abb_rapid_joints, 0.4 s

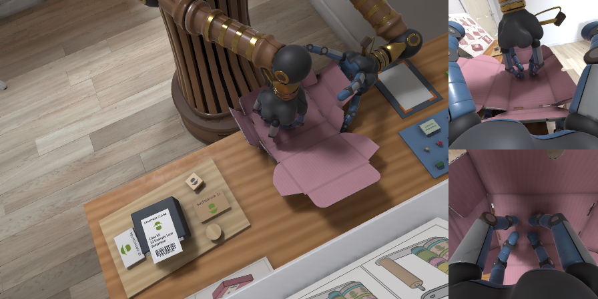R joints -15 8 -11 87 2 -95 -18, 551 -20 821, 0 0 -100, 71 71 0, 36, tips 0 -28 179, 28 1 179, 0 27 179, -28 0 179. L joints 3 8 17 63 72 -102 12, 551 102 885, 3 -98 -17, -82 -13 55, 195, tips 0 133 163, 133 0 164, 0 -133 164, -133 0 164. Torso joints 568. Base. Camera 837 -270 1601, -33 8 -94, 42 91 -7
T_ROB_R: MoveAbsJ [-15.2,8.2,-11.5,87.0,1.5,-95.0,-18.4], vmax, fine, tool0;
T_ROB_R: g_MoveTo 35.6;
T_ROB_R: Set_thumb [0.0,-28.0,179.0];
T_ROB_R: Set_index [27.7,1.4,178.8];
T_ROB_R: Set_middle [-0.1,27.2,178.9];
T_ROB_R: Set_ring [-27.7,0.0,178.9];
T_ROB_L: MoveAbsJ [2.8,8.2,17.1,63.2,72.2,-102.3,11.9], vmax, fine, tool0;
T_ROB_L: g_MoveTo 195.4;
T_ROB_L: Set_thumb [0.0,132.5,162.8];
T_ROB_L: Set_index [133.4,0.1,164.0];
T_ROB_L: Set_middle [0.0,-133.3,163.9];
T_ROB_L: Set_ring [-133.0,0.0,164.1];
Set_torso [568.5];
Set_base [0.0,0.0,0.0];

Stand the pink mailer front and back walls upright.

T_ROB_R: MoveAbsJ [-15.2,8.0,-11.5,86.3,1.5,-94.0,-18.7], vmax, fine, tool0;
T_ROB_R: g_MoveTo 38.9;
T_ROB_R: Set_thumb [0.0,-27.9,178.8];
T_ROB_R: Set_index [29.7,0.4,179.8];
T_ROB_R: Set_middle [0.9,30.3,180.0];
T_ROB_R: Set_ring [-29.6,0.9,179.8];
T_ROB_L: MoveAbsJ [1.0,4.8,16.4,67.6,74.6,-100.6,13.6], vmax, fine, tool0;
T_ROB_L: Set_thumb [0.0,132.1,163.3];
T_ROB_L: Set_index [133.8,0.1,163.7];
T_ROB_L: Set_middle [0.1,-133.1,164.0];
T_ROB_L: Set_ring [-132.8,0.0,164.0];
